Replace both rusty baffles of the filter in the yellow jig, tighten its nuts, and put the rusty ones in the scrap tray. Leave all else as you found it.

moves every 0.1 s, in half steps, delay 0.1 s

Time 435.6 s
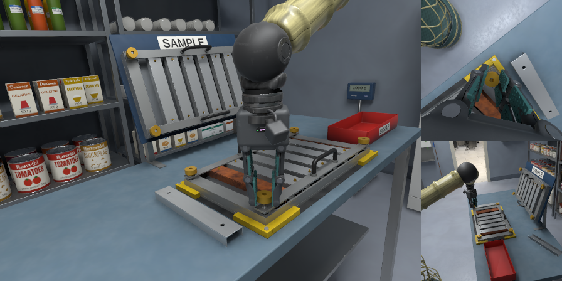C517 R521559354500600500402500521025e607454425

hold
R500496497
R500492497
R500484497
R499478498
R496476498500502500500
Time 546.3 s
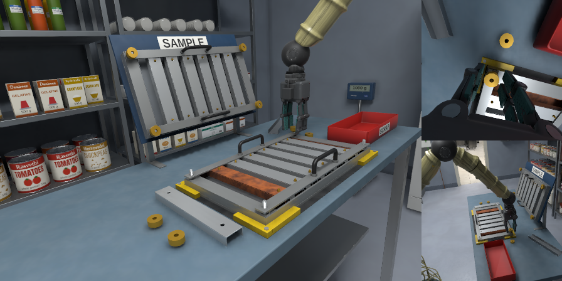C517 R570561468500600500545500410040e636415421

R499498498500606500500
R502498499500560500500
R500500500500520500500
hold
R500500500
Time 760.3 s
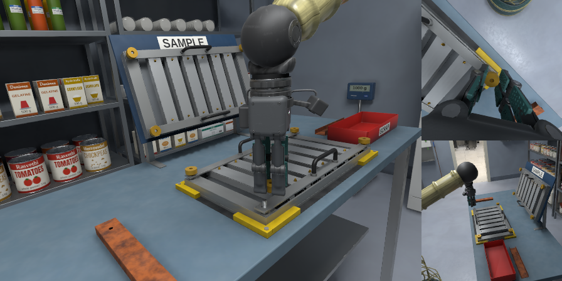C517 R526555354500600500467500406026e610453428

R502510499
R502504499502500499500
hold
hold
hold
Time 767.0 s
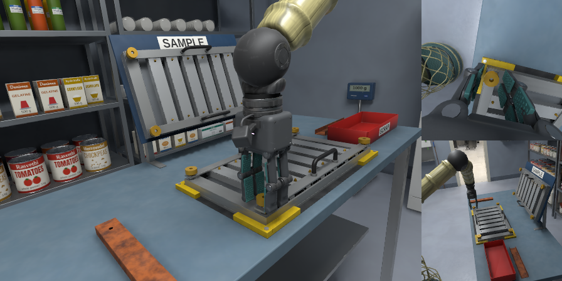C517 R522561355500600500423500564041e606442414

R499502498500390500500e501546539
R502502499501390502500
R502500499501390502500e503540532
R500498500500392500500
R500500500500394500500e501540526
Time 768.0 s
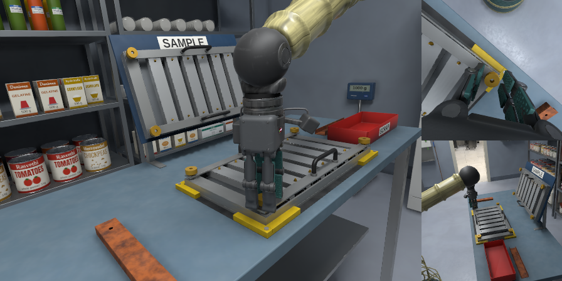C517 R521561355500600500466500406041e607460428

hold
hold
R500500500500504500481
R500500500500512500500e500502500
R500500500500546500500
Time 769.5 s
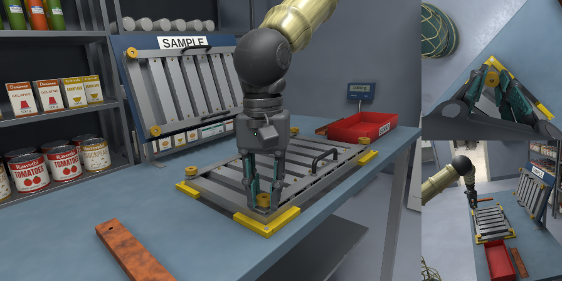C517 R521561355500600499417500556026e606441414

R500500500499612498500
R500500500499612498500e497456448
R500500500500616497500
R500500500500620497500e495454435
R500500500500620500500
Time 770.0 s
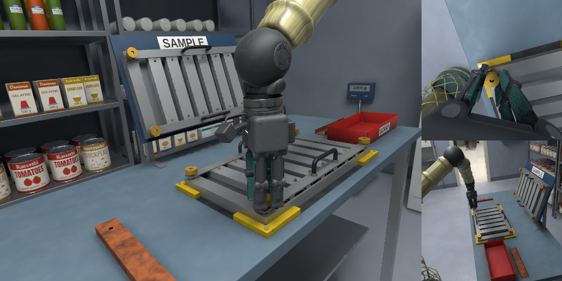C517 R521562355500600499508501600026e605429399

R500500500500620500500e497456424
R500500500500620500500
R500498500500622500500e496464416
R500498500502622499500
R500498500500620500500e495472410
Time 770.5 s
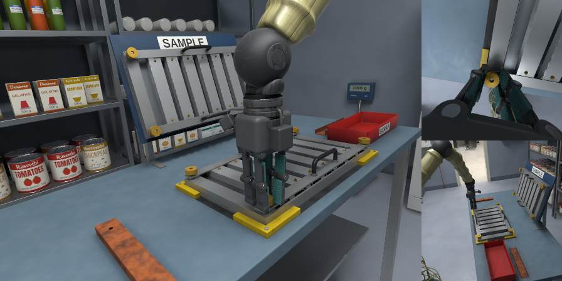C517 R521562355500600499593500536026e604419378

R500498500500620500500
R498498501502616499500e495482410
R498498501502578499500
R498498501500528500514
R500498503500466500500
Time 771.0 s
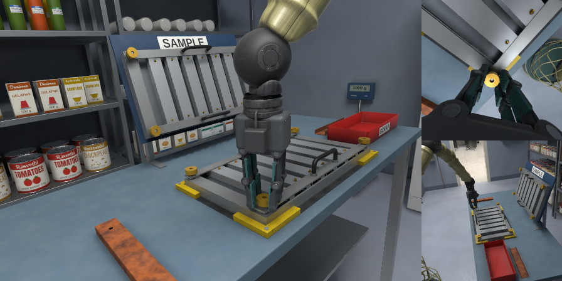C517 R521562355500600500586500449026e603415361

R501500502502414499500
R502502499502386499500e504518581
R502500499500380500500
R500500500500380500500e506528594
R500500500500380500500
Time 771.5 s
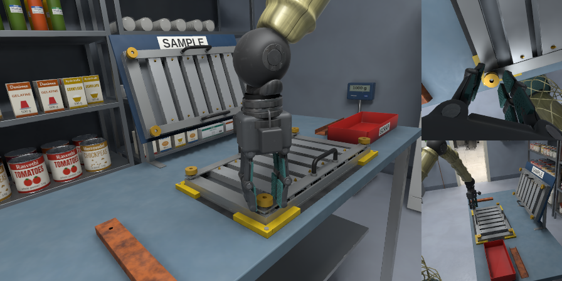C517 R522561355500600500595500532040e604420381

R499500498500380500500e505538585
R500500497500380500500
R500500500501380502500e504546578
R500500500501380502500
R500502500500382500500
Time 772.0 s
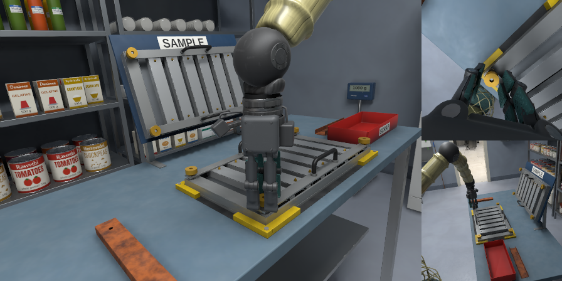C517 R521561355500600500513500599040e605431402

R502502499500384500500e503550559
R502500499500386500500
R500500500500388500500e503546549
R499500498500390500500e502546543
R500502497501390502500e501546539
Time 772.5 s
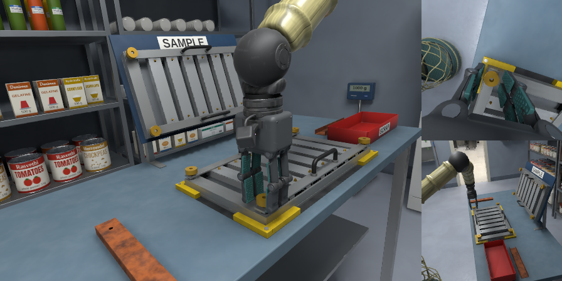C517 R521561355500600500419500559040e606444416

R500500500501390502500
R500498500500390500500e501542532
R500500500500392500500
R502502499501394502500e501538526
R502500499501394502500
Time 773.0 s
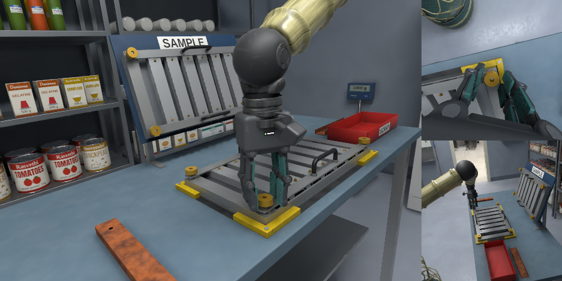C517 R521562355500600500407500463040e606454424

R500500500500394500500e501536522
R499500498502396499500
R500502500500420500500e499526513
R500498500501460502500
hold
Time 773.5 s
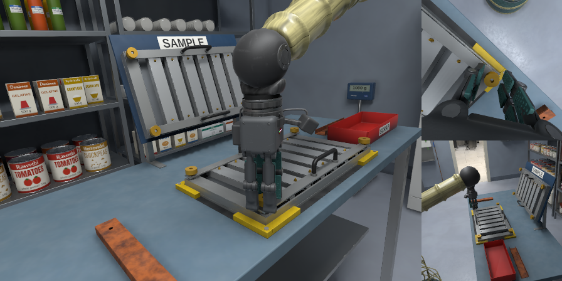C517 R521562355500600500467500406040e607461428

R500500497500500500500
hold
R500500500500500500482
R500498500500502500500
R502498499500528500500
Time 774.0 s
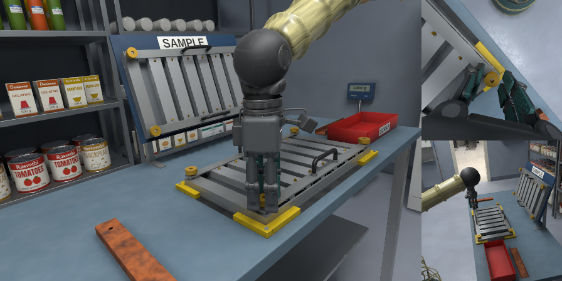C517 R521562355500600500468500405030e607461428

R500500500500568500500e497486490
R500500500499596498500
R500500500499604498492e500470483
R500500500500606500500
R500500500500606500500e498464477
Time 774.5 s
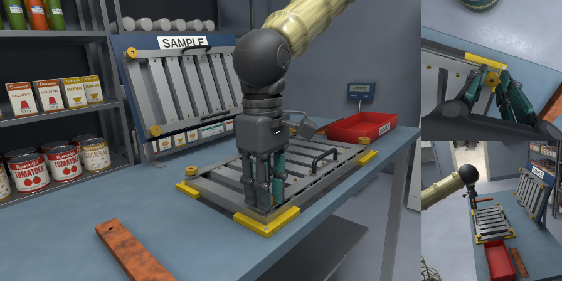C517 R521562355500600500413500450027e606454424

R500500500500608500500
R500500500500610500500e499462471
R500500500500610500500
R500500500500610500500e497460465
R500500500500610500500
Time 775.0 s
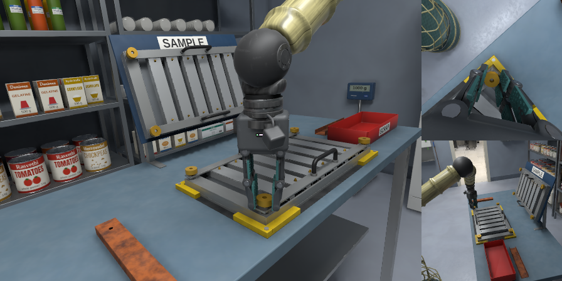C517 R521562355500600500412500547027e606443416

R500500500499612498500e497458458
R500500500499612498500
R500500500499614498500e497456448
R500500500500618500500
R500500500500620500500e495456435
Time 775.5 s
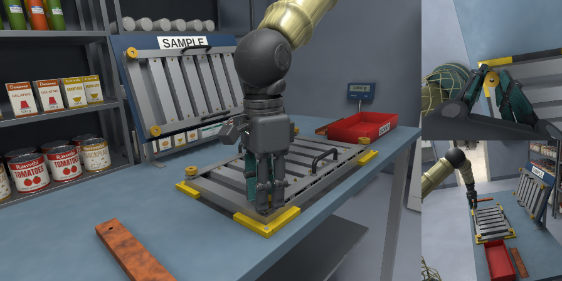C517 R522562355500600500496500600027e605431402

R500500500500620500500
R500500500500622500500
R500500500499620498500e494462420
R498500501500620500500e496468422
R498498501500620500500
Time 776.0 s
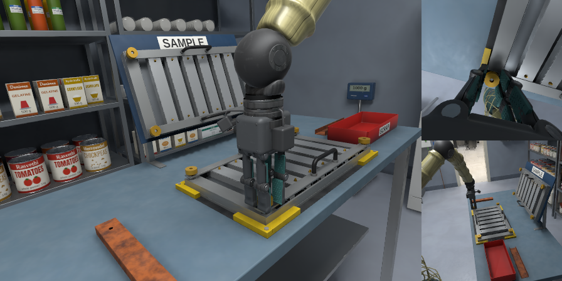C517 R522562355500600499588500547027e604420382

R498498501500622500500
R498498501502620499500e495478407
R498498501502602499500
R498498501500554500500
R498498501501496502513
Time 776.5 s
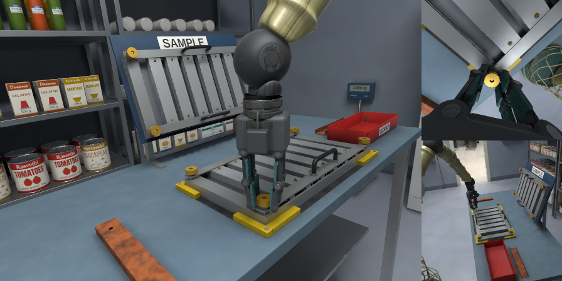C517 R522562355500600499586500450027e603416363

R500498500503436500500
R500498500502396499500e504514578
R500500500500382500500
R500502503500380500500
R500500500500380500500e505534590
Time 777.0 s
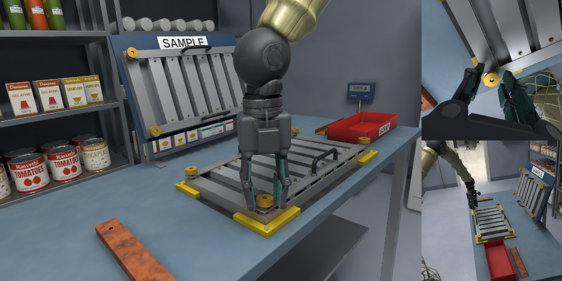C517 R521562355500600500598500521041e604420380

R500500497500378500500
R500500500500380500500e505542585
R500500500500380500500
R502500499500380500500e504548574
R502502499501380502500
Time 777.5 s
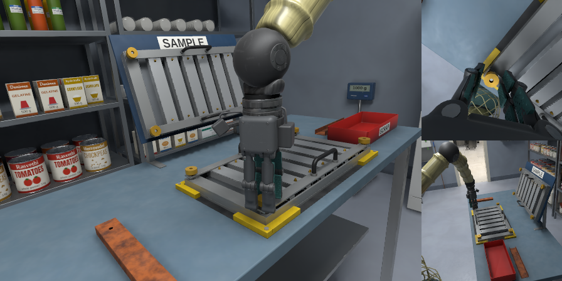C517 R521562355500600500523500597041e605431402

R500502500501382502500e504548561
R499500498500386500500
R500500500500388500500e502550550
R502500499500390500500
R502500499500390500500e501546539
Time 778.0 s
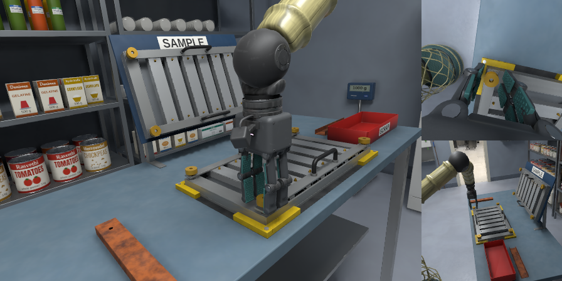C517 R521562355500600500426500567041e606443416

R499500498501390502500
R500502500501390502500e501542532
R502500499500392500500
R500500500500392500500e501540526
R500500500501394502500e502538523
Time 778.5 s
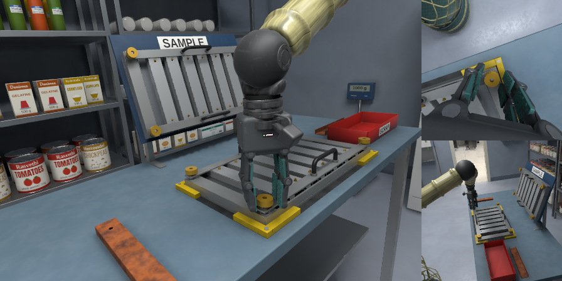C517 R521562355500600499404500472041e606454424

R500500500501394502500
R502500499500394500500e500530517
R500500497500402500500e500532517
R500500500500440500500
R500500500500478500500
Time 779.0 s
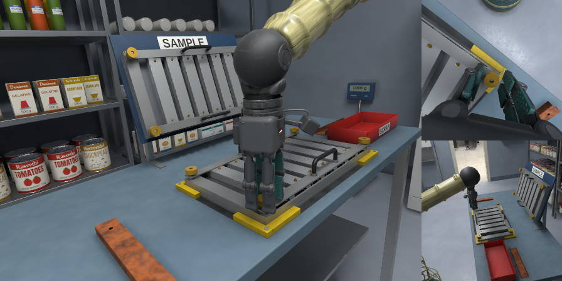C517 R521562355500600500465500406041e607462429

hold
hold
R500500500500502500481
R500500500500512500500
R500500500500548500500e497490492
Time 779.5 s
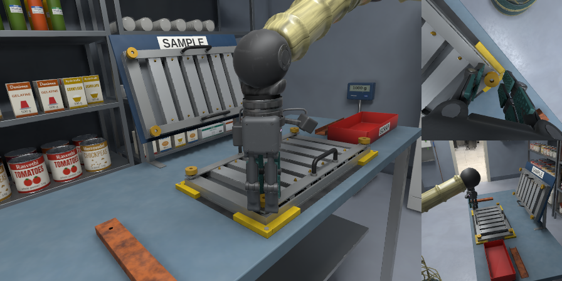C517 R521562355500600499467500406036e607461428

R500500500500584500500
R500500500500602500500e497472482
R500500500500604500493
R500500500500606500504e498466477
R500500500500608500500
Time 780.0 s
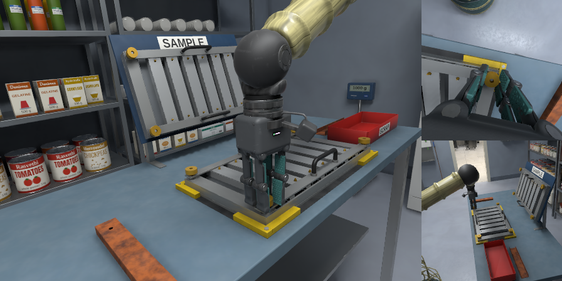C517 R521562355500600499409499459026e606454424

R500500500500610500500e497464472
R500500500499610498500
R500500500499608498500e497460468
R500500500499610498500e496458464
R500500500502610499500e495458459
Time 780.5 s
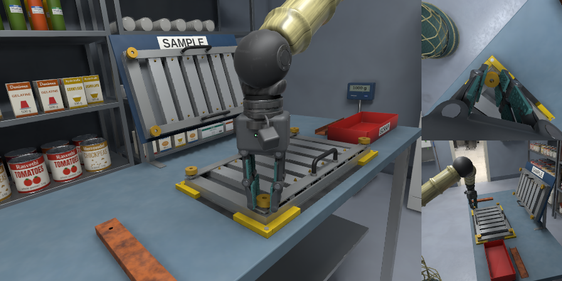C517 R521562355499600499417500555026e606443416

R500500500502612499500
R500500500499614498500e497454448
R500500500499616498500e497454445
R500500500500620500500e496454439
R500498500500620500500
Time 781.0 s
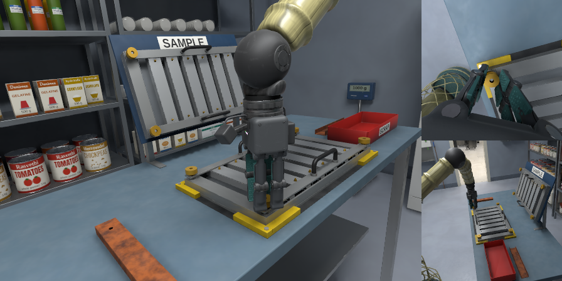C517 R521562355500600499507501600026e605431402

R500498500500620500500
R500498500499622498500e494458420
R500498500499620498500e494464420
R500498500502620499500e494466416
R500498500502620499500
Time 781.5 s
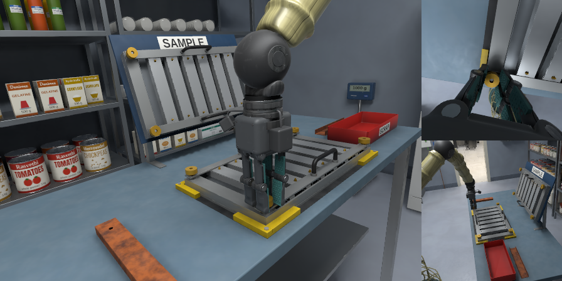C517 R521562355500600499593501536026e604420381

R500498500502620499500
R500498500502618499500e495478407
R500498500502578499500
R500498500500526500514
R500498500500464500500
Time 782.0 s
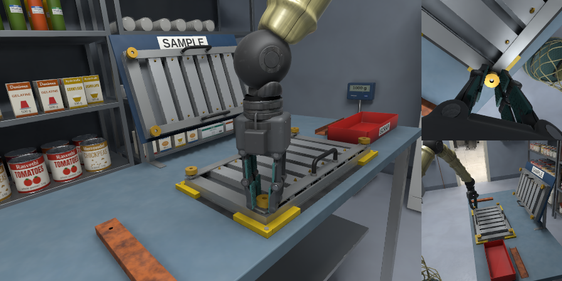C517 R522562355500600500586500449026e603416365

R500498500503414500500
R500500500503388500500e504522581
R500502500500380500500
R500500503500380500500
R501500502500380500500e505536585
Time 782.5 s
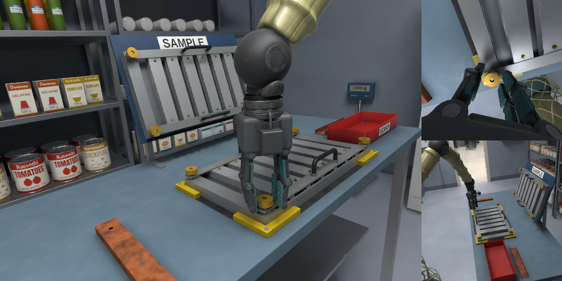C517 R521562355500600500595500532040e604421384

R500500497502380499500
R499500498500380500500e503546579
R500502500500380500500e504550578
R501502502500380500500
R502500499500382500500e503548562
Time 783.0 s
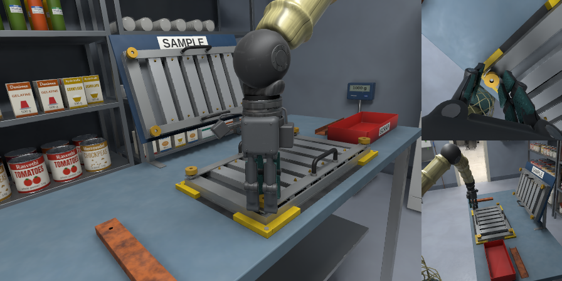C517 R521562355500600500513500599040e605433405

R500498497501384502500e504548556
R500500497501386502500
R500502500500390500500e502546543
R500500500500390500500
R500500500500390500500e502544538
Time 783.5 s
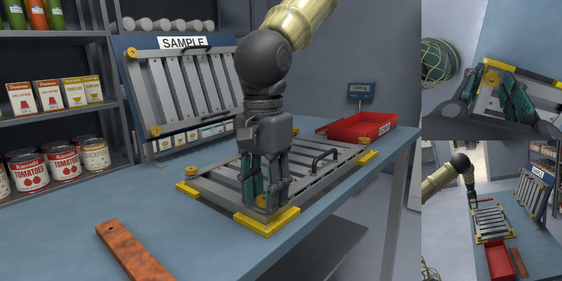C517 R521562355500600500420500559040e606445418

R500500497501390502500
R500502500501392502500e501542529
R500500500502392499500
R502500499502392499500e500540524
R499500498500394500500
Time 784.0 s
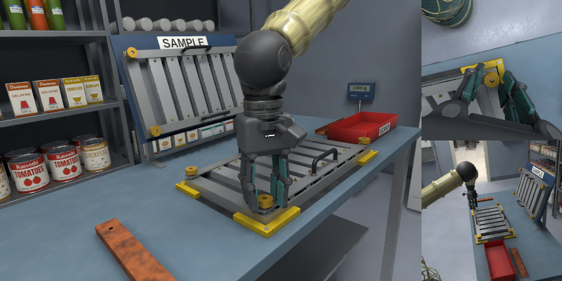C517 R521562355500600500407500463040e606456425

R502502499500396500500e502534520
R500500500500396500500
R500500500500418500500e503522515
R500500500500458500500
hold
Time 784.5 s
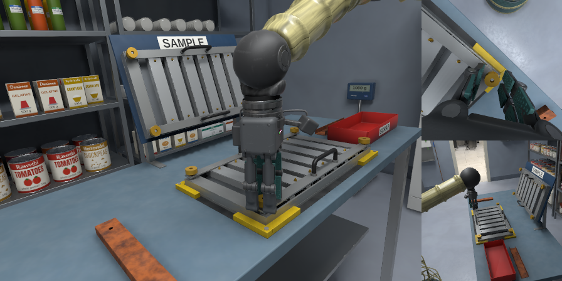C517 R521562355500600500467500406040e607462429

hold
hold
R499498498500504500481
R500498500500512500500
R500500500500546500500e503488498
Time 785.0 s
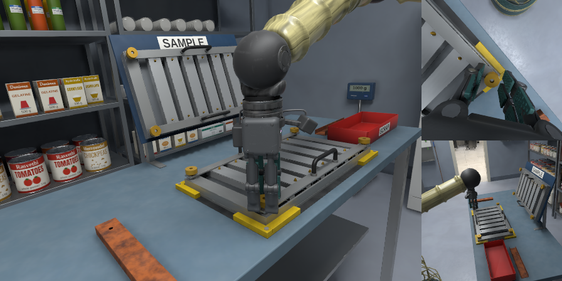C517 R521562355500600500467500406027e606462428

R502500499500584500500
R502500499500602500500e499472486
R502500499500604500494
R500500500500606500500e499468481
R500500500500608500500
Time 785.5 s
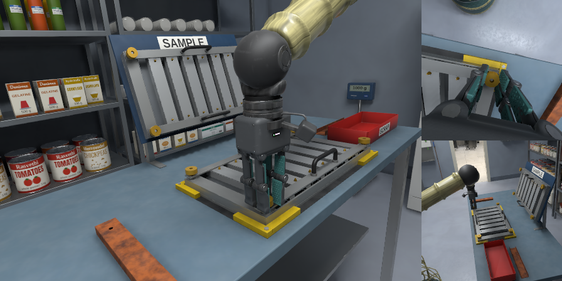C517 R521562355500600500409500458025e606455424

R500500500500610500500e499464474
R500500500500610500500
R500500500500610500500e498462470
R500500500500610500500
R500500500499610498500e498458462
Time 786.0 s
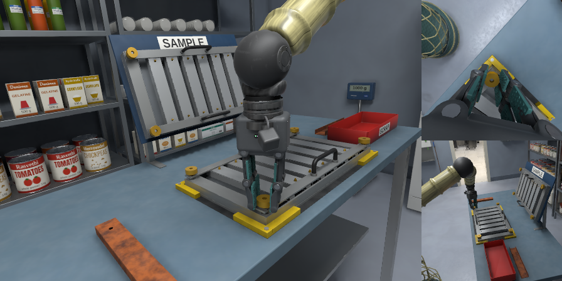C517 R521562355500600500417500555025e606444416

R500500500499612498500e497458458
R500500500500614500500
R500500500500614500500e497454448
R500500500500614500500
R500500500500616500500e496454436
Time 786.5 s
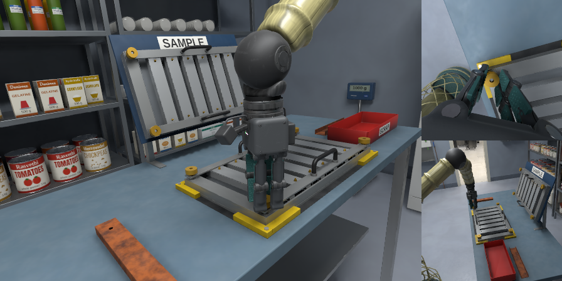C517 R522562355500600500507500600025e605432403

R500500500499618498500
R500500500499620498500e495458425
R500500500500622500500e494460420
R500500500502622499500
R500500500502620499500
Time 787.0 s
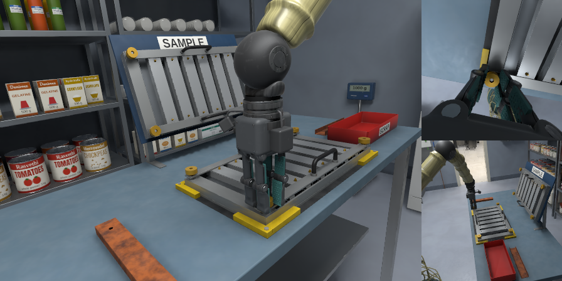C517 R522562355500600499592501538025e604421383

R500500500502620499500e493472409
R500498500502618499500
R498498501500584500500
R500498500502532499515
R500498500502470499500
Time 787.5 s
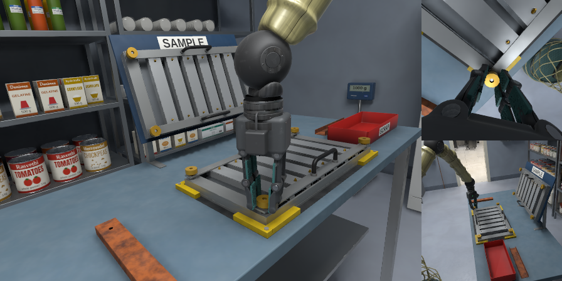C517 R522563355500600499586500449025e603416366

R500500500500418500500e504514564
R500500500500390500500
R501500502500380500500e505528590
R500500500501378502500e505534593
R500500500501380502500
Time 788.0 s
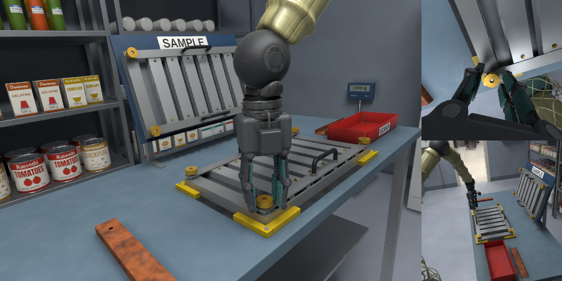C517 R522562355500600500595500530040e604422386

R500500500502380499500e504542581
R499500498502380499500
R500502500500382500500e504548571
R502500499500384500500e505548568
R502500499500386500500
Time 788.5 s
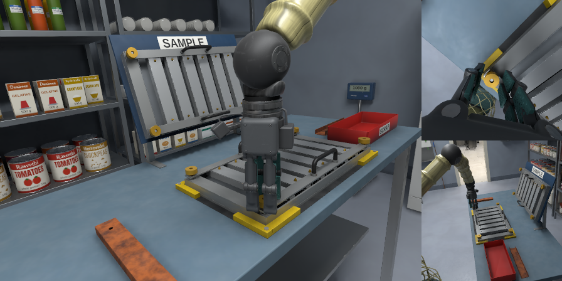C517 R521562355500600500516500599040e605434405

R499500498500386500500e503548555
R499502498500386500500
R500502500500388500500e504546544
R502500499501390502500
R502500499501390502500e504542536
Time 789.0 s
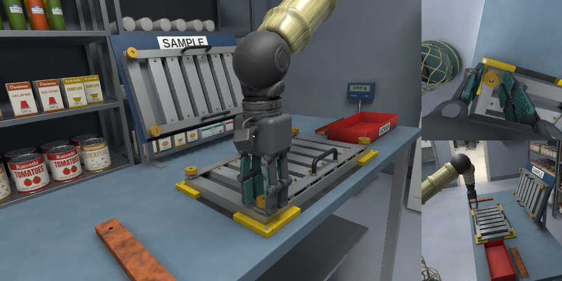C517 R521562355500600500422500562040e606446418

R500498497500390500500
R500502500500392500500e502540530
R500500500500392500500e503538528
R502500499500392500500e500538524
R500500500501394502500e500536520
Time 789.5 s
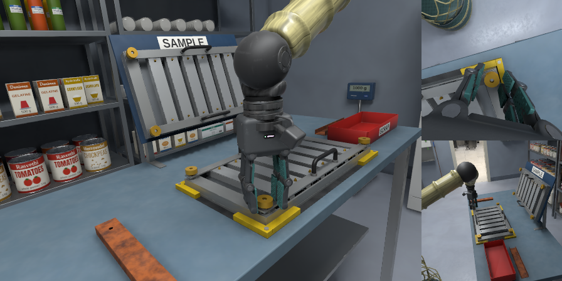C517 R521562355500600500406500466040e606456426

R500502500501396502500
R500502500500396500500e503530518
R499498498500410500500
R500500500500452500500
hold
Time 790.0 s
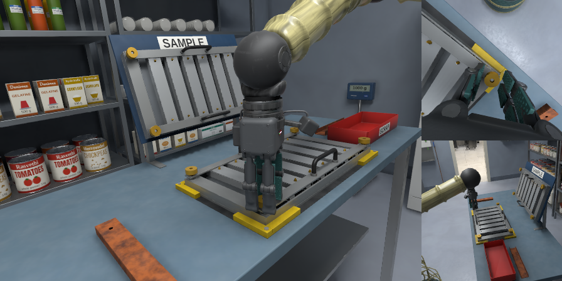C517 R521562355500600499466499406040e607463429

R502500499500498500500
Re498506501
hold
hold
R499498498500502500478
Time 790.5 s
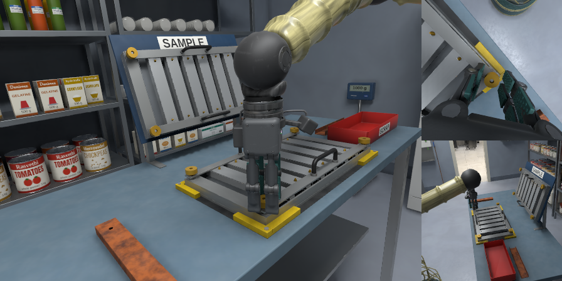C517 R522563355500600499468500405040e607463429

R499498498500510500500
R500500500500540500500e498490494
R500500500500572500500
R500500500500588500500e501474487
R500500500500594500500
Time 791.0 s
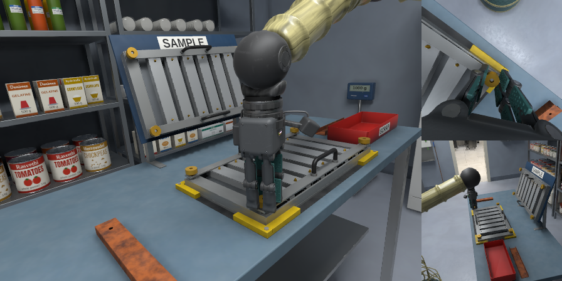C517 R521562355500600500436500423025e606459427

R500500500500594500490e498474484
R500500500500592500500
R500500500500584500500e498476484
R500500500500576500500
R500500500500572500500
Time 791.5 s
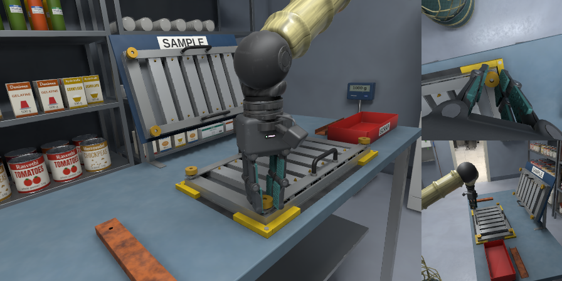C517 R521562355500600500400500493025e606452423

R500500500500568500500e497480482
R500500500500554500500
R500500500500500500500
hold
hold
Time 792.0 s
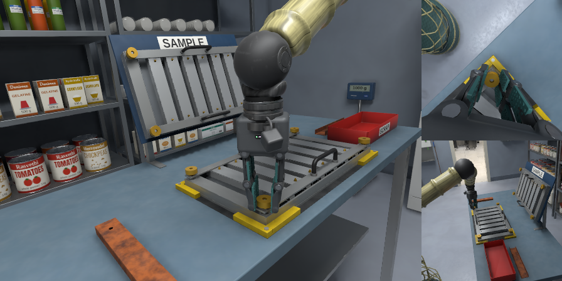C517 R521562355500600500403500525026e606450421

hold
hold
R500500500500500500515
hold
hold
hold
